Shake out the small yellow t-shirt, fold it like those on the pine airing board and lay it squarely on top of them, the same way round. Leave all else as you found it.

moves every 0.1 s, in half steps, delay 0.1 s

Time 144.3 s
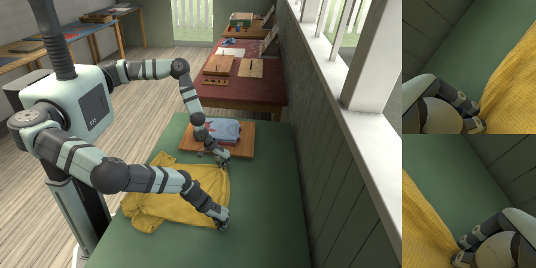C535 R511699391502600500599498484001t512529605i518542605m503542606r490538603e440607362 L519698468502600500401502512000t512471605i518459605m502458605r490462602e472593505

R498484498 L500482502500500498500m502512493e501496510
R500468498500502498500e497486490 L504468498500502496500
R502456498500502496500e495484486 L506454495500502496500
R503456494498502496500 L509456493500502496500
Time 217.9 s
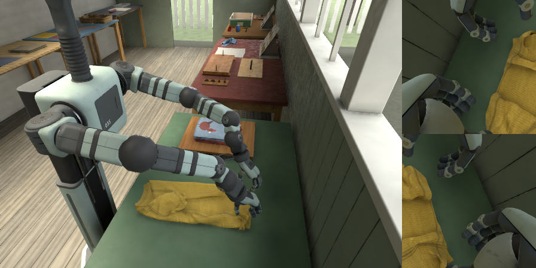C535 R533684392489599497597511523038t512514604i518564605m503565605r489565603e458594367 L540684425491599506420489560038t512486604i518435605m503436605r490435602e482618487

R506536499 L508532501
R504538500500502500500 L504536502500498502500
R500538500 L500536502
R498536500 L498534502
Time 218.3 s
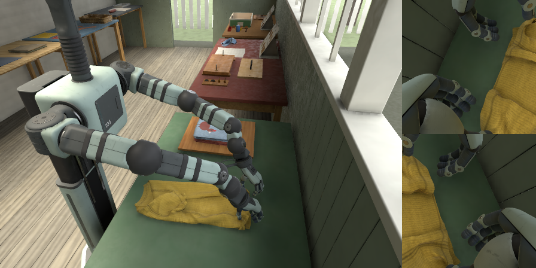C535 R535691391488599498597512521038t512514604i518564605m503565605r489565603e460601371 L543691425490599507420488558038t512486604i518435605m503436605r490435602e480619481

R498530500 L496530502
R498524502 L494524503
R496514500 L494512503
R496504500
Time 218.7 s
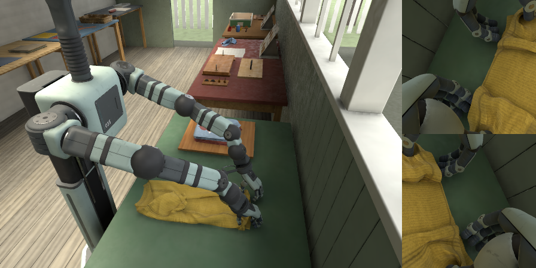C535 R536699391488599498597512521038t512514604i518564605m503565605r489565603e460607374 L543698425490599507420488558038t512486604i518435605m503436605r490435602e478621475

hold
Lt501500500
Ri500501500
Rt500501500i499500500m500499500r500498500 Lt501499500i500501500m500501500r500501500
Rt500505500i500496500m500496500r500495500 L492502505t500496500i500504500m500504500r500505500
R494502499m500495500r500494500 L490502505t500495500m500505500
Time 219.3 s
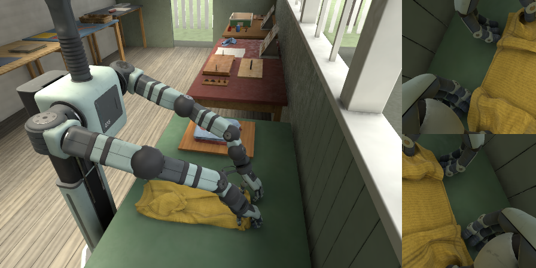C535 R536699391489599498597512521038t512514604i518564605m503565605r489565603e460607374 L543698425490599507420488558038t512486604i518436605m503436605r490435602e478621474

Ri500496500m500495500r500494499 L491504507i500505500m500505500r500505500
R492502499t500504500i500496500m500495500r500494500 L491502507t500496500i500504500m500505500r500506500
Ri500496500m500495500r500494500 L491502507t500496500i500504500m500505500r500505500
R494502499t500504500i500496500m500495500r500495500 L490502505t500496500i500504500m500505500r500506500
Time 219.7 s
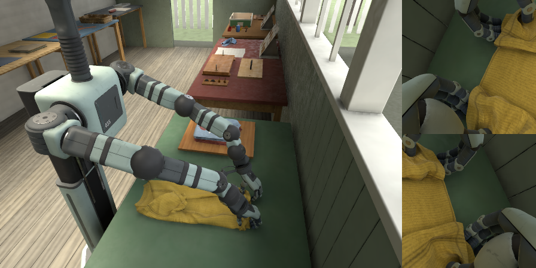C535 R535699391489599498597512521029t512518604i518561605m503559605r489558602e460607373 L543698425490599507420488558029t512483604i518440605m503441605r490441602e478621476

R492502499t500504500i500496500m500495500r500494500 L490502505t500496500i500504500m500505500r500506500
Rt500504500i500496500m500495500r500494500 Lt500495500i500504500m500505500r500506500
R494500501t500504500i500496500m500495500r500495500 L492502505t501495500i500505500m500505500r500506500
R494500501t500504500i500496500m500495500r500494500 L492502505t501495500i500505500m500505500r500506500
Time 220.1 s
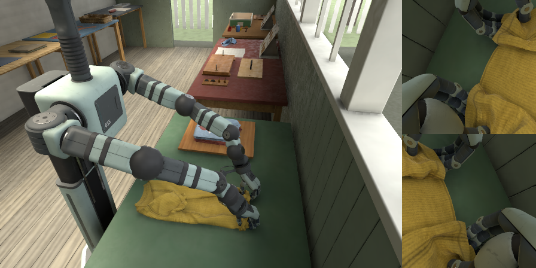C535 R534699391489599498597512521021t513521604i518556605m503553605r489551602e460606372 L542698425490599507420488558021t512479605i518444605m503447605r490448603e478622478

R494500499t500505500i500496500m500495500r500494500 L493502507t501494500i500505500m500505500r500506500
R494500499t500505500i500496500m500495500r500494500 Lt501494500i500505500m500505500r500506500
Rt500505500i500495500m500495500r500494500 L492502505t501494500i500505500m500506500r500506499
R494502501t500506500i500495500m500495500r500494500 Lt500497500i500506500m500506500r500506499
